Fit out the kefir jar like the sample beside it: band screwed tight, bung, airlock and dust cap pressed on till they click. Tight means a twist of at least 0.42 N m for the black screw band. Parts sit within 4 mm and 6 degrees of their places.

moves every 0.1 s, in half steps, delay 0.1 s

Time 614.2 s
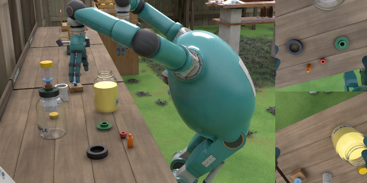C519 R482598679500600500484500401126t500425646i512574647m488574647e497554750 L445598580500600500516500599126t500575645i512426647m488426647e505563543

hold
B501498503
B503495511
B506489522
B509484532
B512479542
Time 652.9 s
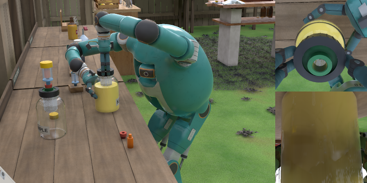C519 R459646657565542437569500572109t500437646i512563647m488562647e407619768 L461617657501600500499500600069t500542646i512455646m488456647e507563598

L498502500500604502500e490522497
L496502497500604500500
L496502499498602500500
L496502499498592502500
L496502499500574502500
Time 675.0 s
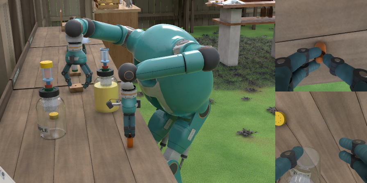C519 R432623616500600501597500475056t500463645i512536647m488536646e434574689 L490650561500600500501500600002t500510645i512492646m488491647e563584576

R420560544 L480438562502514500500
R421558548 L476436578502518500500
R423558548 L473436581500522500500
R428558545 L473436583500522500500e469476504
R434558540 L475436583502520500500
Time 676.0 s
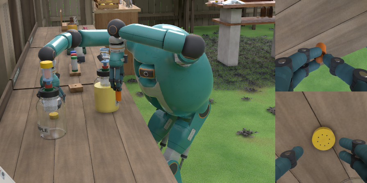C519 R400652633500600500597500476056t500463645i512536647m488536646e416589706 L478616600500600499534501594001t500511646i512493647m488491647e548573578

L473436583502520500500
L475436583502520500500e440460530
L475436583500520500500e447448537
L475436585500518500500e448442546
R500500500 L475436585502518500500e447448550
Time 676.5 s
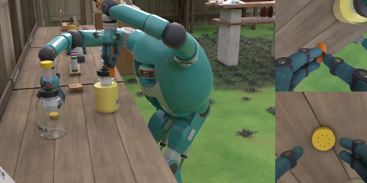C519 R400652633500600501597501476056t500463645i512536647m488536646e415590706 L471598623500600500551500586001t500511646i512493647m488491647e531563585

L475436583502520500500
L475436581500520500500
L475436579500518500500
L478442576500518500500
L482456560500514502500
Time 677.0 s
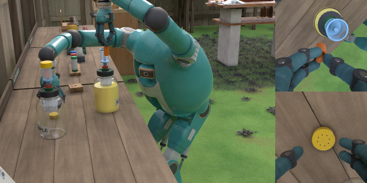C519 R400652633500600500597501476056t500463645i512536647m488536646e415590706 L464580646501600500565500576001t500511646i512493647m488491647e515551601

L487470541502508502500
L494484517502504500500
L499496504
hold
hold
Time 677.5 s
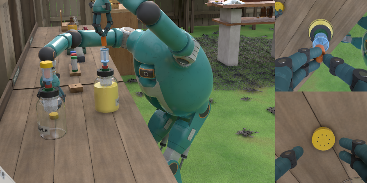C519 R400652633500600500597501476056t500463645i512536647m488536646e415590706 L461573656500600500571500571001t500511646i512493647m488491647e510547609

L504512499509500507500e519506476
L506526499516500514500
L504540497
L502548498504500503500
L500546502
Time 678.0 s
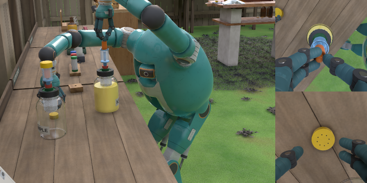C519 R400652633500600500597501476056t500463645i512536647m488536646e415590706 L462580656494600508571499571001t500511646i512493647m488491647e513550602

L498538502
L498528500
L498520502
L498510502
hold
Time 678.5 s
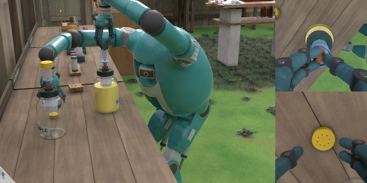C519 R400652633500600500597500476056t500463645i512536647m488536646e415590706 L462588656494599508571499571001t500511646i512493647m488491647e513554599

L500500500
hold
R500502500 Li500502499
R502514502 Lt500500499i500498499m500499499
R506528503 L500498500t500507500i500491500m500492500
R504534503 Lt500512500i500486500m500487500
R502534502 Lt500512500i500486500m500487500
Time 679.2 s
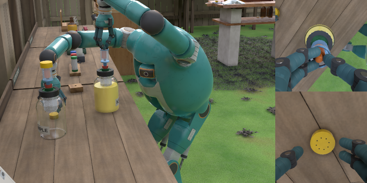C519 R401656634500600500597501476056t500463645i512536647m488536646e415591707 L461588656494599508571499571007t500513645i512489646m488488646e513555599

R502528502 Lt500511501i500489501m500488501
R500518500t500504500i500496500m500496500 Lt500504500i500495500m500489501
R500512500t500505500i500495500m500495500 Li500499500
Ri500495500 L498498498t500499500m500491502
Rt500504500i500495500m500495500 L500482500m500494501
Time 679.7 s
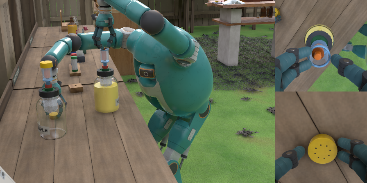C519 R401661634500600500597500476049t500467645i512533647m488533646e415595707 L462588656494599508571499571030t500524645i512477646m488476646e513554599

Rt500505500i500495500m500495500 L504466499t500505500i500495500m500495500
Ri500495500m500495500 L517476480500498500500t500514500i500486500m500490500e523488493
R500496500t500501500i500495500m500495500 L530496459500494500500t500522500i500479500m500483500
R500480498t500502500i500498500m500499500 L544516439498486498500t500526500i500474500m500477500
R502460498t500508498i500496499m500496499 L554532428497478496500t500527500i500472500m500474500
